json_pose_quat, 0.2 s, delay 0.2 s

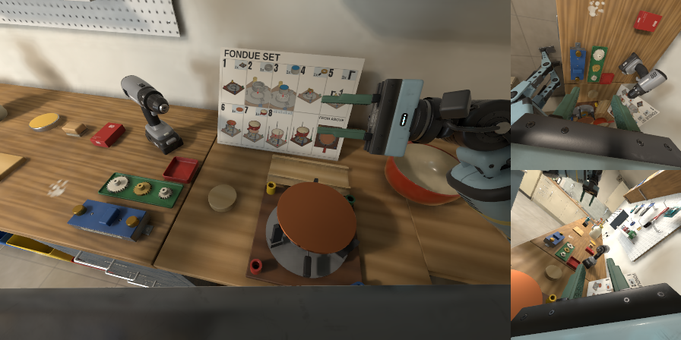R 440 -124 292, 25 96 -10, 57 -7 82, 40. L 409 504 333, 20 -42 -88, 92 -23 32, 58. Base. Camera 154 -1 495, 63 0 -77, -1 -100 0
{"right": {"position": [0.440, -0.124, 0.292], "rotation": [0.116, -0.309, -0.673, -0.661], "gripper": 0.040}, "left": {"position": [0.409, 0.504, 0.333], "rotation": [0.236, 0.784, 0.572, -0.046], "gripper": 0.058}, "base": [0.000, 0.000, 0.000]}

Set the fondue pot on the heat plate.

{"right": {"position": [0.452, -0.139, 0.243], "rotation": [0.027, -0.290, -0.763, -0.577]}}
